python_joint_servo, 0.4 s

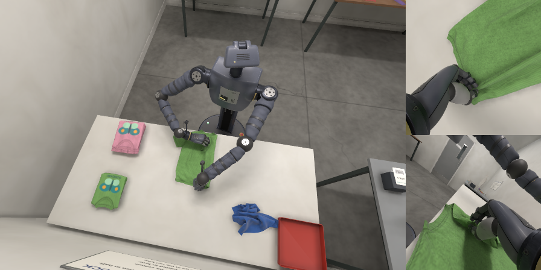R joints 34 50 -62 108 123 -51 -82, 354 -53 31, -12 53 -84, -17 82 54, 1, tips 16 41 123, 21 57 125, 4 56 125, -12 52 122, -27 54 110. L joints 79 -2 -94 31 91 -74 -35, 638 43 24, -20 48 -86, -32 79 52, 0, tips 15 -43 122, 21 -57 124, 4 -57 124, -12 -54 122, -27 -56 109. Torso joints 649. Base. Camera 857 113 1298, -39 -15 -91, -37 93 1
right.servo_j([0.599, 0.875, -1.088, 1.879, 2.145, -0.887, -1.437])
right.gripper.move(0.001)
right.move_thumb(0.016, 0.041, 0.123)
right.move_index(0.021, 0.057, 0.125)
right.move_middle(0.004, 0.056, 0.125)
right.move_ring(-0.012, 0.052, 0.122)
right.move_little(-0.027, 0.054, 0.110)
left.servo_j([1.379, -0.041, -1.638, 0.541, 1.582, -1.290, -0.606])
left.gripper.move(0.000)
left.move_thumb(0.015, -0.043, 0.122)
left.move_index(0.021, -0.057, 0.124)
left.move_middle(0.004, -0.057, 0.124)
left.move_ring(-0.012, -0.054, 0.122)
left.move_little(-0.027, -0.056, 0.109)
torso.move(0.649)
base.move(0.000, 0.000, 0.000)

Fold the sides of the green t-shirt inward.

right.servo_j([0.603, 0.881, -1.090, 1.885, 2.134, -0.884, -1.433])
right.move_thumb(0.016, 0.046, 0.121)
right.move_index(0.021, 0.052, 0.123)
right.move_middle(0.004, 0.054, 0.124)
right.move_ring(-0.012, 0.053, 0.121)
left.servo_j([1.377, -0.028, -1.628, 0.562, 1.585, -1.274, -0.600])
left.move_thumb(0.016, -0.047, 0.120)
left.move_index(0.021, -0.054, 0.123)
